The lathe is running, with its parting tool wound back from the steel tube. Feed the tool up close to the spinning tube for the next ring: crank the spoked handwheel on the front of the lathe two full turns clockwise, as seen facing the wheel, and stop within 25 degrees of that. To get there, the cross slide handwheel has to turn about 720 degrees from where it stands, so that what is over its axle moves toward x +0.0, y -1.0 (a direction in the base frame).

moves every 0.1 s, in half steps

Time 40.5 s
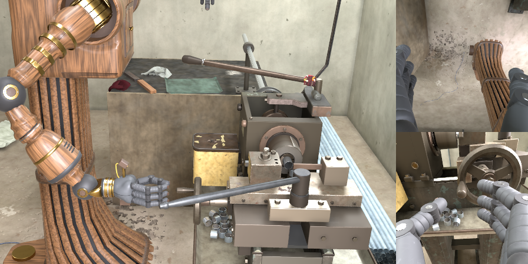C523 R480684569600500498498500400041t500470645i523529646m500529646r477529646e372614575 L515581784500600499498499400126t500576645i523426647m500426647r477426647e436493802

hold
hold
hold
hold
hold
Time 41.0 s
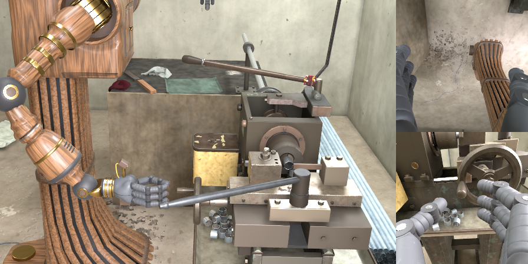C523 R480684569600500498498500400041t500470645i523529646m500529646r477529646e372614575 L515581784500600499498499400126t500576645i523426647m500426647r477426647e436493802

hold
hold
hold
hold
hold
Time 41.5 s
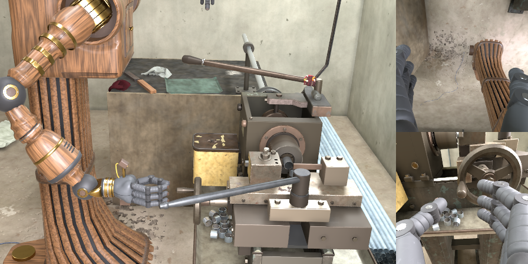C523 R480684569600500498498500400041t500470645i523529646m500529646r477529646e372614575 L515581784500600499498499400126t500576645i523426647m500426647r477426647e436493802

hold
hold
hold
hold
hold
